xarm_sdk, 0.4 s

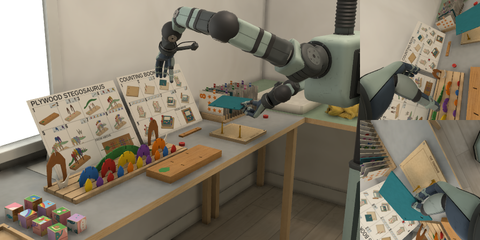R 482 -6 155, 97 24 5, 9 -15 -98, 0, tips 14 33 104, 20 44 106, 7 43 104, -8 36 46. L 531 373 324, -1 0 -100, -91 41 1, 81, tips 13 10 103, 18 -89 104, 3 -89 105, -11 -90 102. Base. Camera -757 1512 694, 70 -65 -30, -68 -73 0
right.set_servo_cartesian([481.7, -5.9, 155.2, -86.9, -9.9, -76.6])
right.set_gripper_position(0)
right.move_thumb(13.9, 33.2, 104.1)
right.move_index(20.1, 44.2, 105.5)
right.move_middle(7.2, 43.0, 104.4)
right.move_ring(-8.4, 35.8, 46.4)
left.set_servo_cartesian([531.2, 372.5, 324.4, 179.6, 0.1, -114.1])
left.set_gripper_position(850)
left.move_thumb(12.6, 10.3, 103.3)
left.move_index(17.7, -89.0, 104.3)
left.move_middle(3.4, -89.5, 105.3)
left.move_ring(-10.6, -90.1, 102.1)
base.move(0.0, 0.0, 0.0)

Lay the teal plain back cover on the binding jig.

right.set_servo_cartesian([480.9, -5.9, 155.8, -86.8, -9.9, -76.6])
right.move_thumb(15.1, 53.1, 95.1)
right.move_index(17.9, 35.7, 101.9)
right.move_middle(4.7, 34.2, 99.7)
right.move_ring(-8.4, 35.9, 46.4)
left.set_servo_cartesian([530.2, 372.6, 324.9, 179.6, 0.2, -114.1])
base.move(-0.3, 13.7, -6.1)
